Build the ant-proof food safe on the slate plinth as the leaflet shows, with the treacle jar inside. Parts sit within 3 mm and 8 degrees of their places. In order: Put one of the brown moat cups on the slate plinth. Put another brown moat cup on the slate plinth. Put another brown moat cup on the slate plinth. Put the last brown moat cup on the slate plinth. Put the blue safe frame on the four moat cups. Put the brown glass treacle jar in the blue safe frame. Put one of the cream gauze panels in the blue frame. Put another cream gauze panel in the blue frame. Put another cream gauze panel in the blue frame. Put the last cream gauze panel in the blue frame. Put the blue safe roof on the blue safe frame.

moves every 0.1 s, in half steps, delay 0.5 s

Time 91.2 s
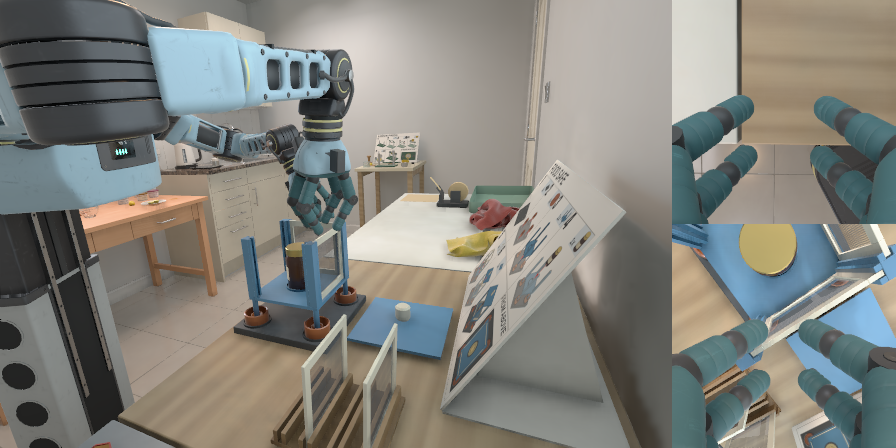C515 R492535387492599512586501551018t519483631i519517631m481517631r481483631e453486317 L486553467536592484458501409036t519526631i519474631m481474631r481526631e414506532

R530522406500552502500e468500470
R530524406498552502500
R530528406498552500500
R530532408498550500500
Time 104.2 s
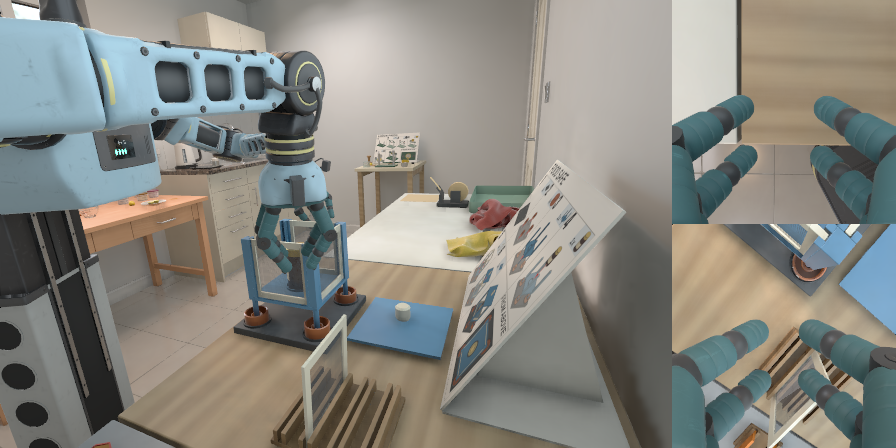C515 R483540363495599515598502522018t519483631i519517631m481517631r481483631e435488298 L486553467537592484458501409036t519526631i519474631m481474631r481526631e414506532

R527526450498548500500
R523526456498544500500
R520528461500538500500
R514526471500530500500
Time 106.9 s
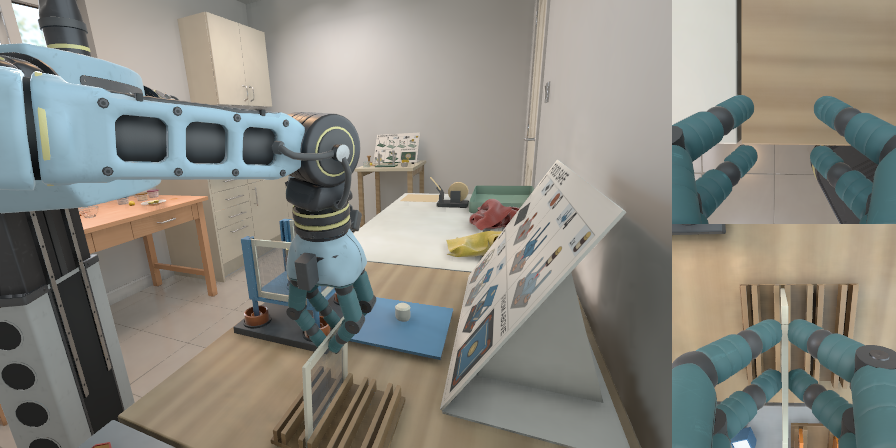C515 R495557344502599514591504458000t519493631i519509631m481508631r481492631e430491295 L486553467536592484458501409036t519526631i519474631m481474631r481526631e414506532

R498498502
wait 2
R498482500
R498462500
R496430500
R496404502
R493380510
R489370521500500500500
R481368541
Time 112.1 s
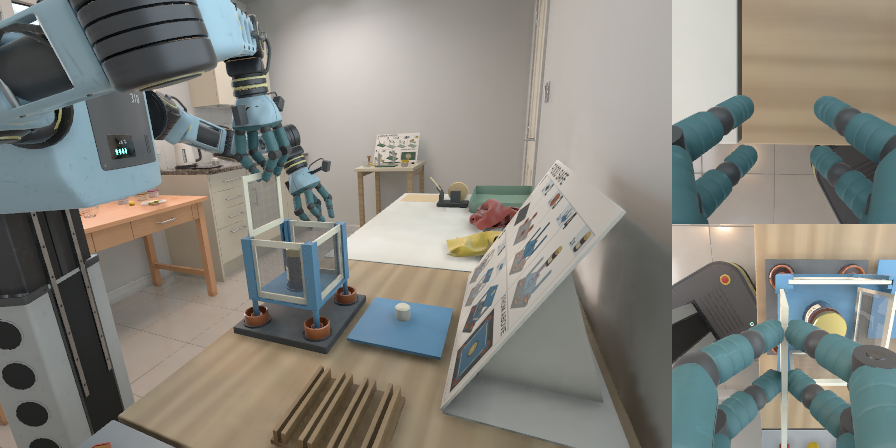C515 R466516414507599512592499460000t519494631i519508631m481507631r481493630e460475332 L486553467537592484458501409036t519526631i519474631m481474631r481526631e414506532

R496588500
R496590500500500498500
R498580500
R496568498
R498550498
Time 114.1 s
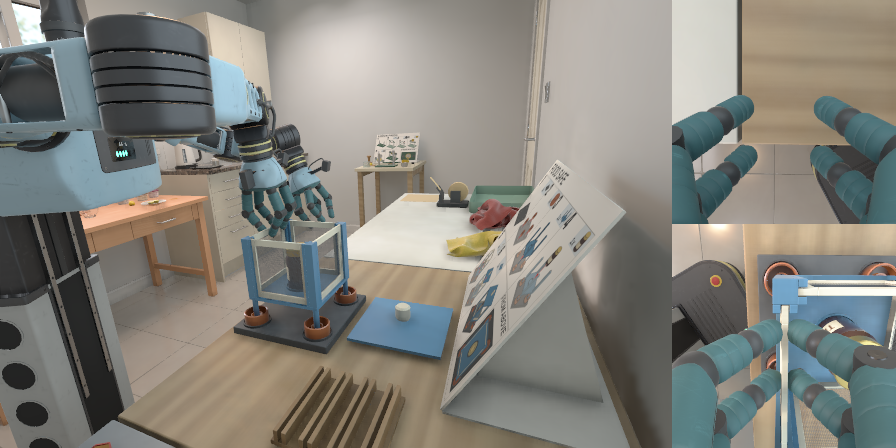C515 R466542414508599512592497460001t519492631i519510632m481509632r481491631e460486331 L486553467537592484458501409036t519526631i519474631m481474631r481526631e414506532

R603462453511528491500e481484459
R617474448513530491500
R623486446513532491500
R625500446513532489500
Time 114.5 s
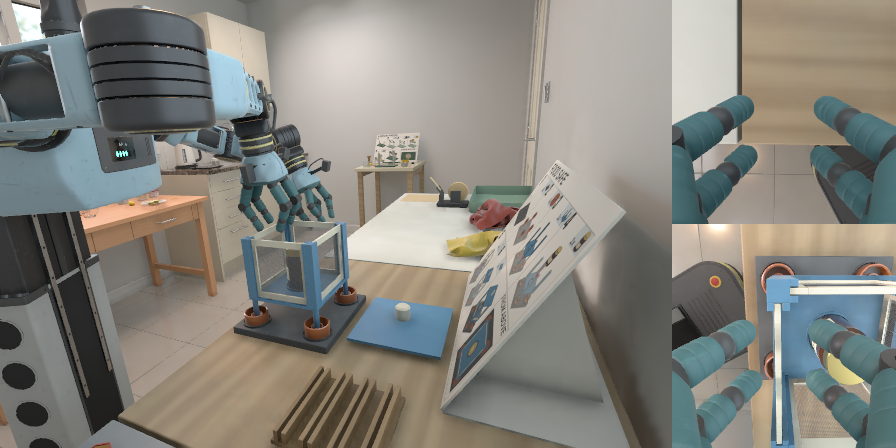C515 R467539413509599512591497459039t519472631i519527631m481527631r481473631e460485330 L486553468537592484458501409036t519526631i519474631m481474631r481526631e414506532

R625512446513532489500
R621526446513532489500
R617542448511532489500
R609562451511530489500e498528500
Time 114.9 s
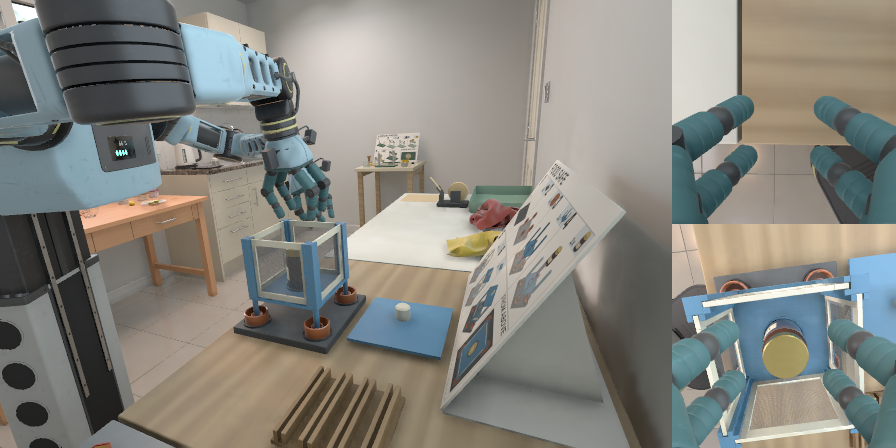C515 R483532407514598516584497446053t519465631i519535631m481535631r481465631e457483324 L486553467537592484458501409036t519526631i519474631m481474631r481526631e414506532

R599580458509526491500e503532510
R582598465509522491500
R562612472506516494500
R539616481504510494500
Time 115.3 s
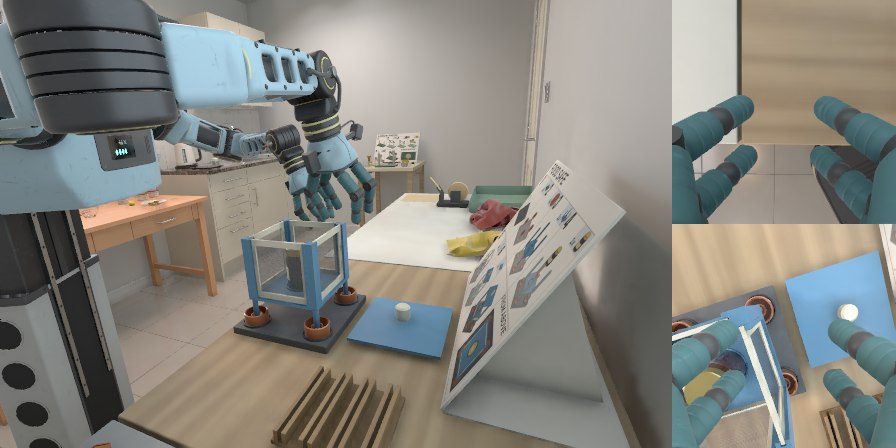C515 R504533399521595520573498432053t519465631i519535631m481535631r481465631e455485320 L486553467537592484458501409036t519526631i519474631m481474631r481526631e414506532

R521612489502506496500
R508590495502504496500
R500566498
R496538500
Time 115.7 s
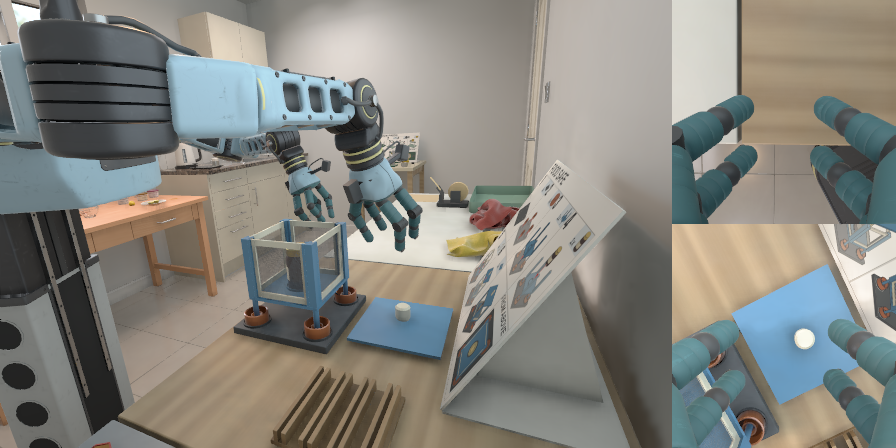C515 R521545392528593522562500421053t519465631i519535631m481535631r481465631e455490321 L486553467537592484458501409036t519526631i519474631m481474631r481526631e414506532

R496518500
hold
hold
hold
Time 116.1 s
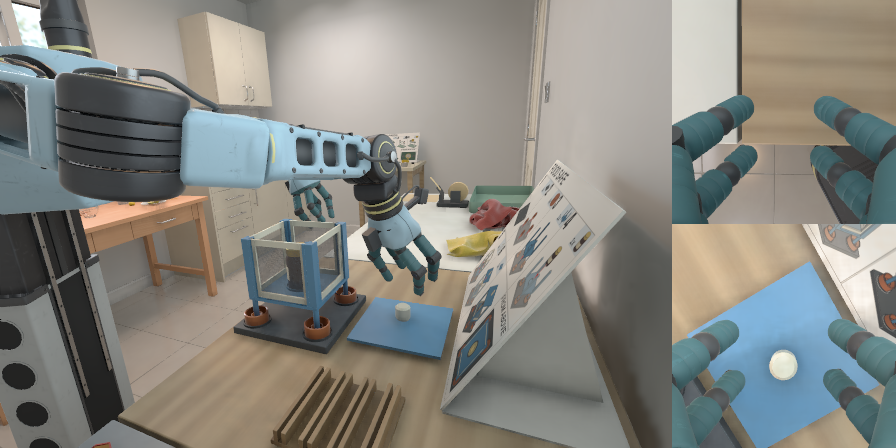C515 R527563389531592522558500418053t519465631i519535631m481535631r481465631e455498324 L486553467537592484458501409036t519526631i519474631m481474631r481526631e414506532

hold
hold
hold
R498498500
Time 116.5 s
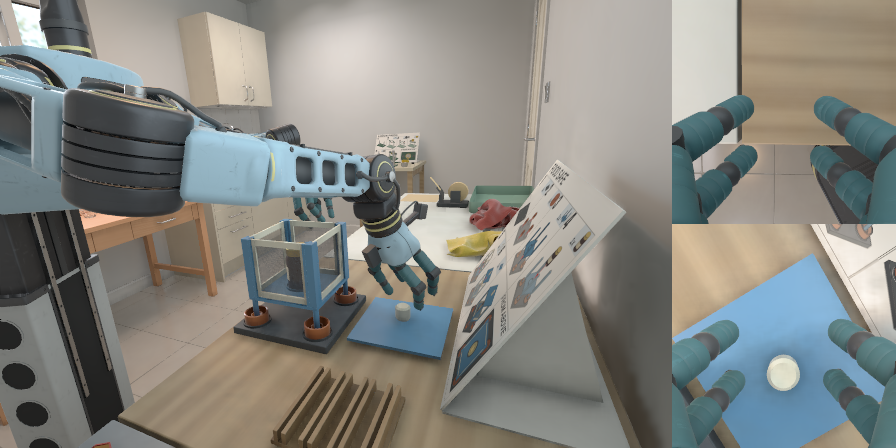C515 R527568389532592522558500418053t519465631i519535631m481535631r481465631e455500324 L486553467537592484458501409036t519526631i519474631m481474631r481526631e414506532

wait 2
R498518500t500512500i500488500m500488500r500512500e503504508
R498536500e503510512
R498540500t500512500i500488500m500488500r500512500
R496530500500498500500t500511500i500488500m500488500r500512500
R498516500t500502500i500495499m500495499r500504500
Rt500506498i500490497m500490497r500509497
Rt500507498i500488496m500487496r500512496
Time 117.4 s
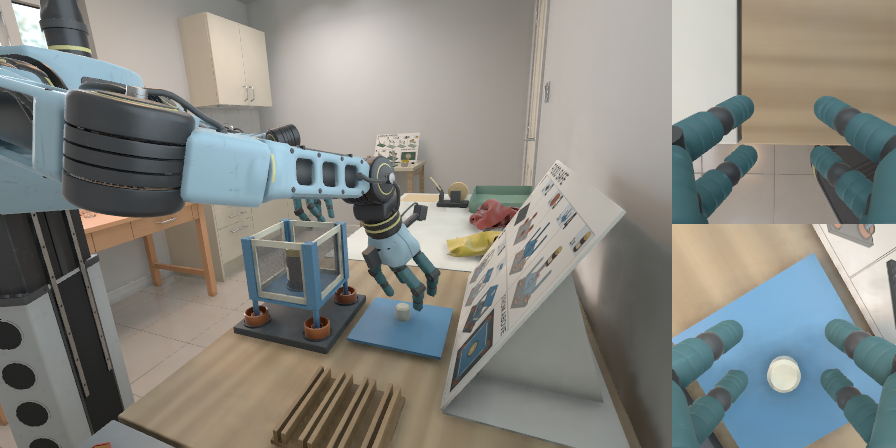C515 R527569389532592522557500418043t519471631i519530631m481530631r481470631e455501325 L486553467537592484458501409036t519526631i519474631m481474631r481526631e414506532

Rt500507498m500488496
Ri500494498m500488496
hold
hold
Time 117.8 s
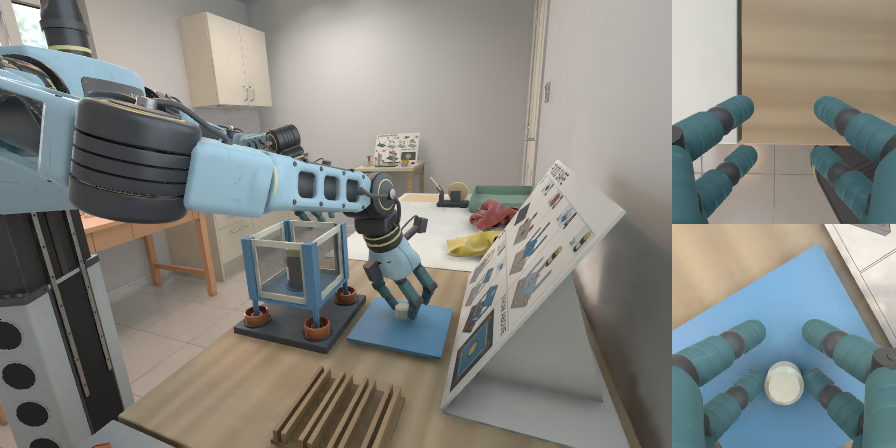C515 R527574389532592523558500419021t519481631i519518631m481520631r481480631e455502326 L486553467537592484458501409036t519526631i519474631m481474631r481526631e414506532

R498486498
R498468498
R498436500
R498410500
R498386500
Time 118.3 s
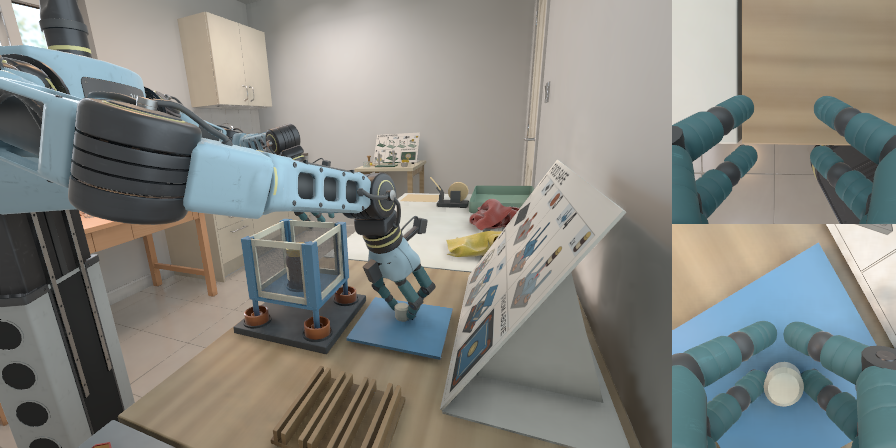C515 R527574389532592523558500419003t519488629i519508627m481518631r481481631e455502326 L486553467537592484458501409036t519526631i519474631m481474631r481526631e414506532

R496374500e505448488
R492366503e505442490
R484364503e503444490
R465372510e499450488
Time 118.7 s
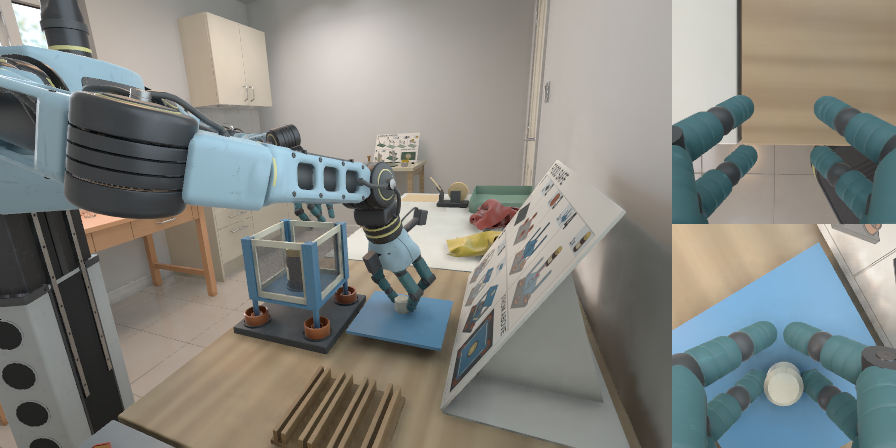C515 R527568389532592523558500419003t519488629i519508627m481518631r481481631e455501325 L486553467536592484458501409036t519526631i519474631m481474631r481526631e414506532

R445384518e495454484
R420402527e491460481
R400420532e491464485
R384440539
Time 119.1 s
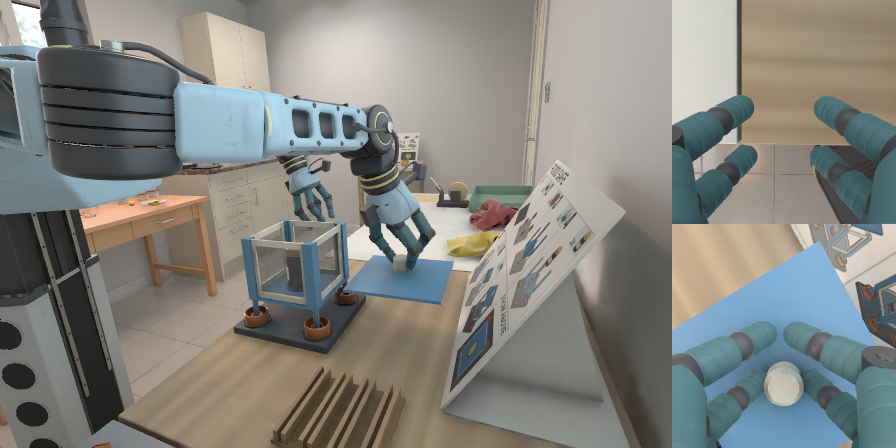C515 R526548390532592523558500419003t519488629i519508627m481518631r481481631e456493322 L486553467536592484458501409036t519526631i519474631m481474631r481526631e414506532

R376460542
R370478542
R370492542
R382504540
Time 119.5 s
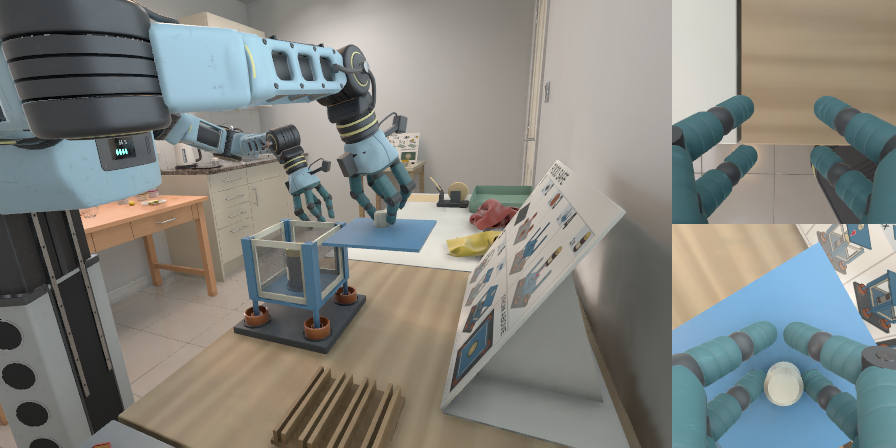C515 R517530393533592523558500419003t519488629i519508627m481518631r481481631e454485319 L486553467536592484458501409036t519526631i519474631m481474631r481526631e414506532

R400514534
R427520525e507502512
R455522515e504502506
R476516506
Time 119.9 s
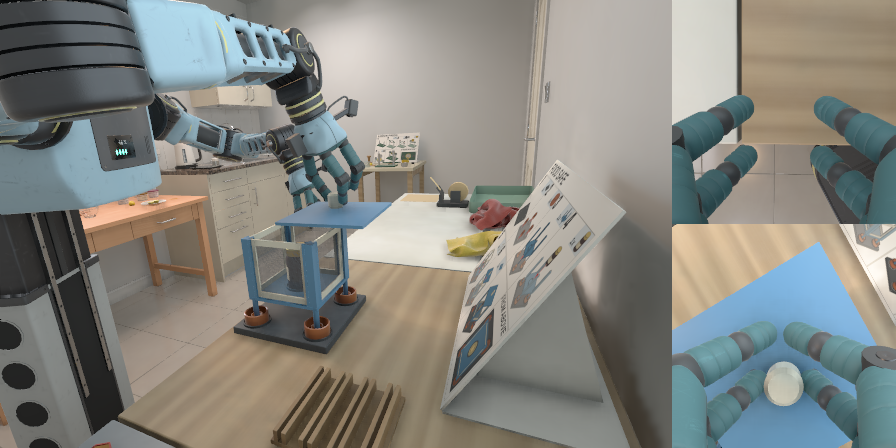C515 R498524399533592523558499419003t519488629i519508627m481518631r481481631e453482316 L486553467536592484458501409036t519526631i519474631m481474631r481526631e414506532

R488508501500500502500
hold
hold
hold
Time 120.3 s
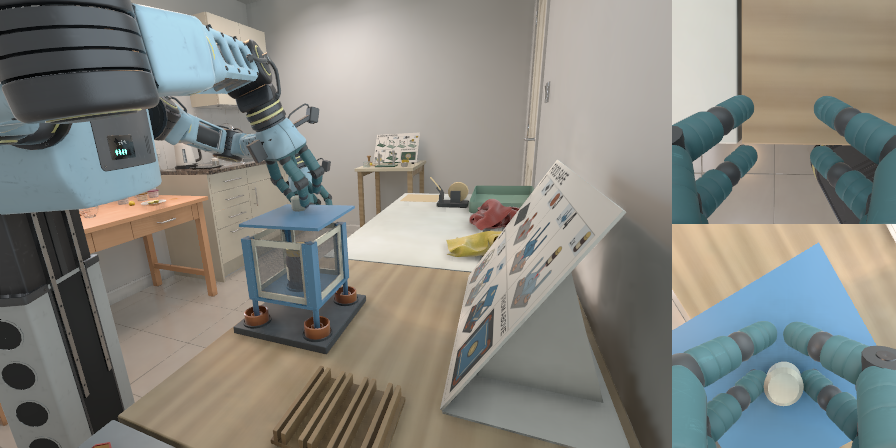C515 R483526405533592522558499419003t519488629i519508627m481518631r481481631e453482317 L486553467536592484458501409036t519526631i519474631m481474631r481526631e414506532

R500506500
R500512498
R500516498
R498516498
R498514500
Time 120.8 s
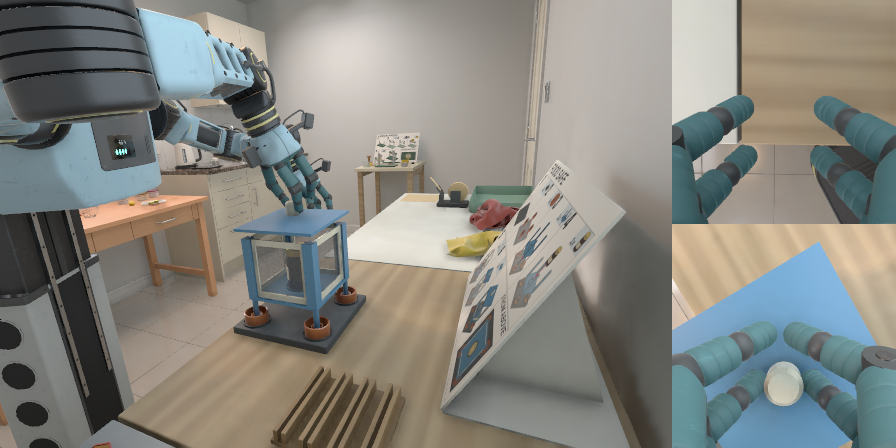C515 R481528405532592523558500418003t519488629i519508627m481518631r481481631e453482317 L486553467536592484458501409036t519526631i519474631m481474631r481526631e414506532

R498512500
hold
hold
hold
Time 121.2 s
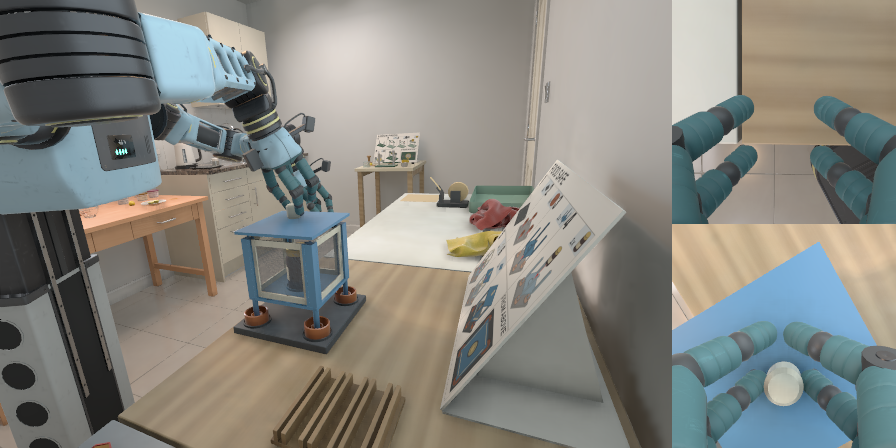C515 R481529405532592522558500418003t519488629i519508627m481518631r481481631e453483317 L486553467536592484458501409036t519526631i519474631m481474631r481526631e414506532

hold
hold
R498502498
hold
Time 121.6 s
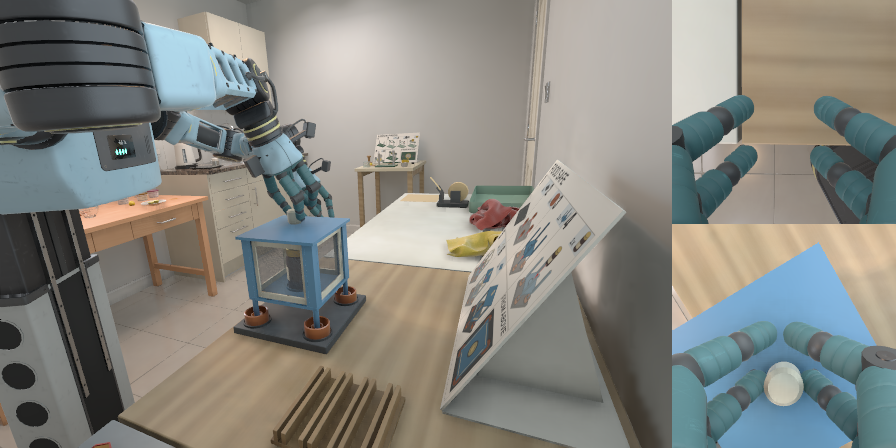C515 R482532405532592523558500418003t519488629i519508627m481518631r481481631e453484317 L486553467537592484458501409036t519526631i519474631m481474631r481526631e414506532

hold
R498500498t500499500i500501500m500489496
Rt500493501i500508502m500497498r500503498
Rt500481503i500522504m500511501r500489501
R498498498t500475502i500530503m500520500r500480500
R498486496t500479501i500525502m500521501r500480501
R497472490m500514500
R498460470t500496500r500494500
R501454448
R503456416m500501500
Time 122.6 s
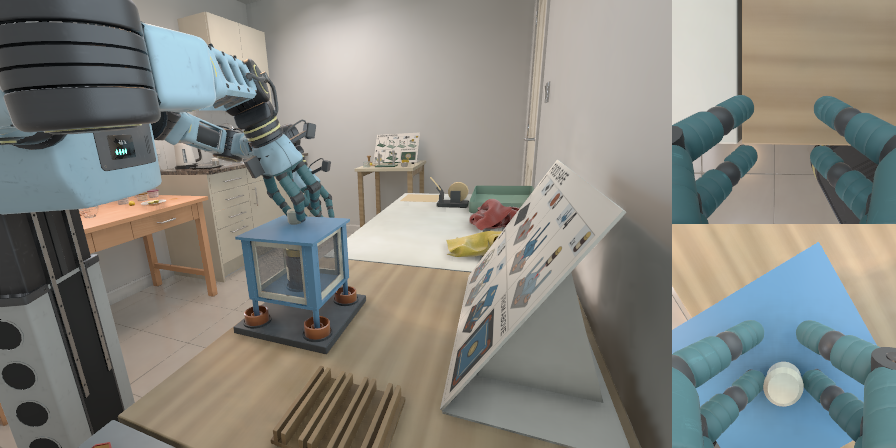C515 R482532405532592522558500419028t519476631i519520630m481523631r481477631e453484317 L486553467536592484458501409036t519526631i519474631m481474631r481526631e414506532

R503462392
R504472373
R504482369e396494414
R504490375
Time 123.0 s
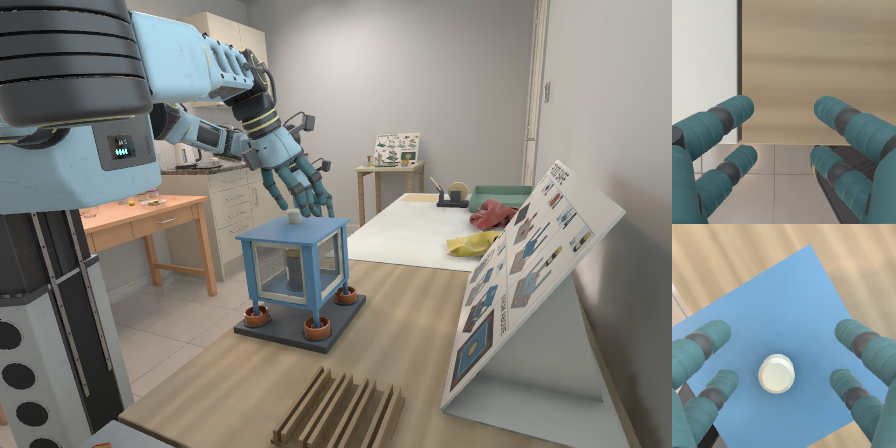C515 R482528403532592523558500418063t519460631i519539631m481540631r481460631e453483316 L486553468537592484458501409036t519526631i519474631m481474631r481526631e414506532

R505494387
R502496412
R502498438
R500500464
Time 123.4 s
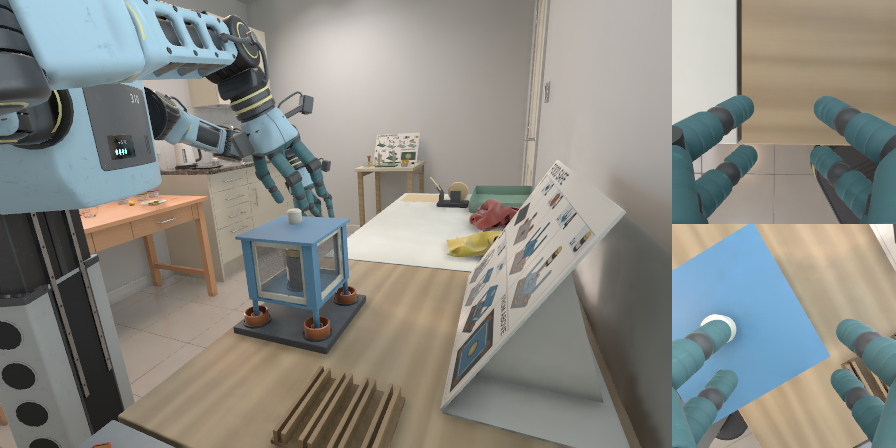C515 R483522386532592523558500419063t519460631i519540631m481540631r481460631e442482303 L486553467537592484458501409036t519526631i519474631m481474631r481526631e414506532

hold
hold
hold
hold
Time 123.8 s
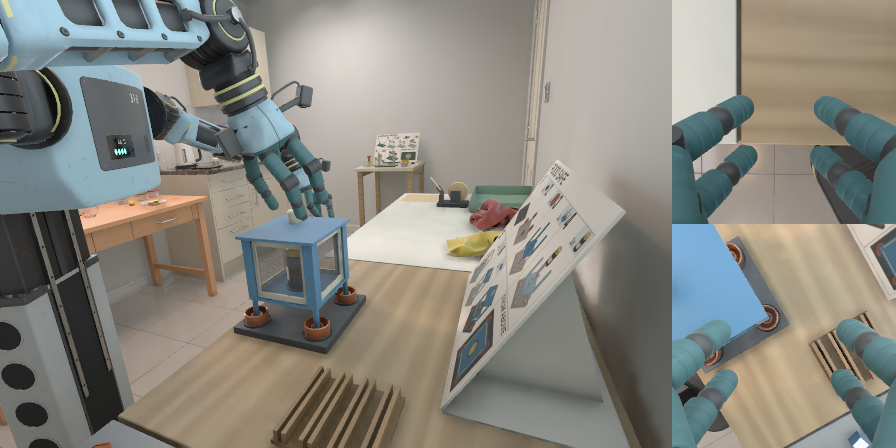C515 R483521368532592523558500419063t519460631i519540631m481540631r481460631e426482293 L486553467537592484458501409036t519526631i519474631m481474631r481526631e414506532

hold
hold
hold
hold
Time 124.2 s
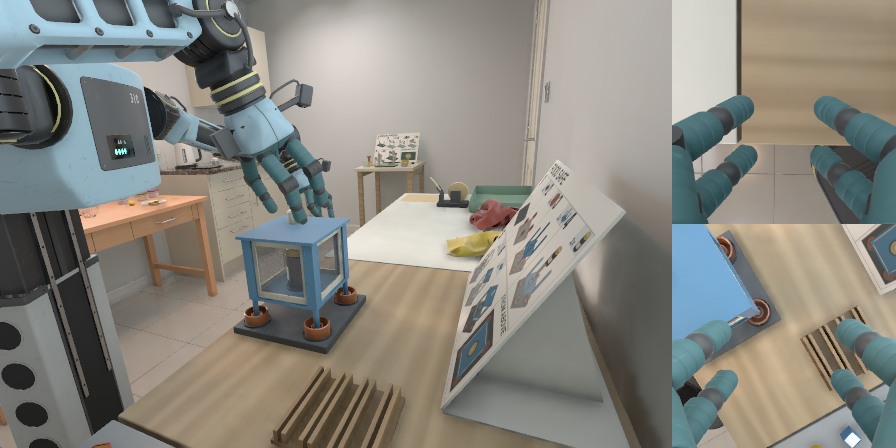C515 R484521365532592523558500419063t519460631i519540631m481540631r481460631e422482291 L486553467536592484458501409036t519526631i519474631m481474631r481526631e414506532

hold
hold
hold
hold
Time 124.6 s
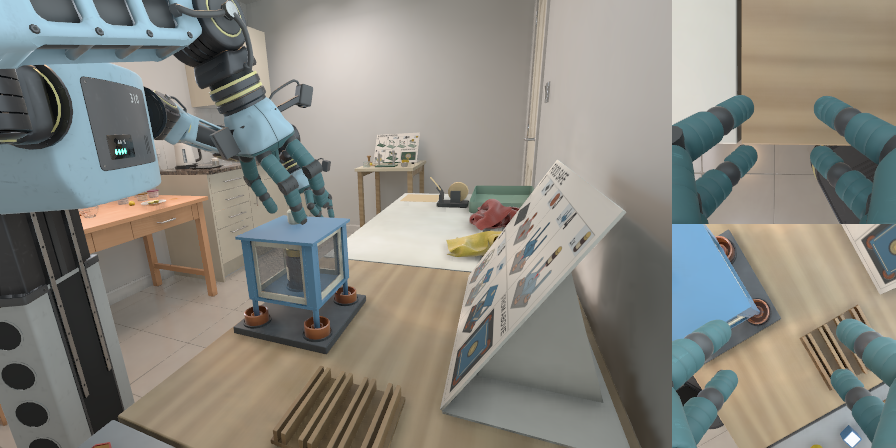C515 R484521365532592523558500419063t519460631i519540631m481540631r481460631e422482291 L486553467537592484458501409036t519526631i519474631m481474631r481526631e414506532

hold
hold
hold
hold
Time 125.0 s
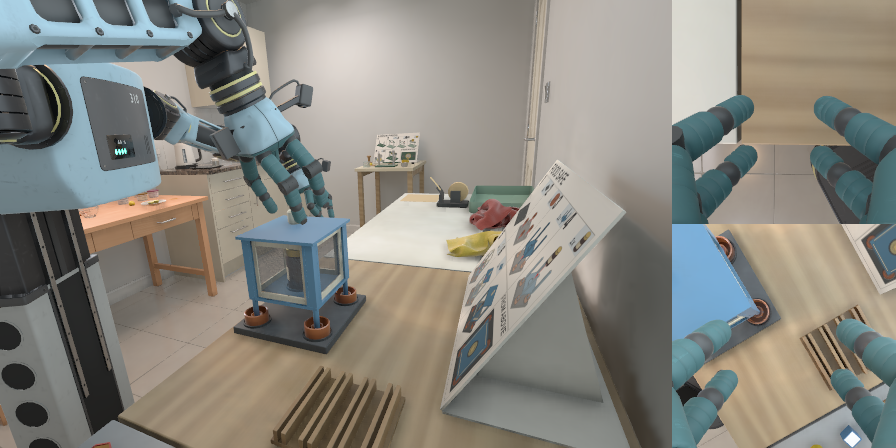C515 R484521365532592523558500419063t519460631i519540631m481540631r481460631e422482291 L486553467537592484458501409036t519526631i519474631m481474631r481526631e414506532

done
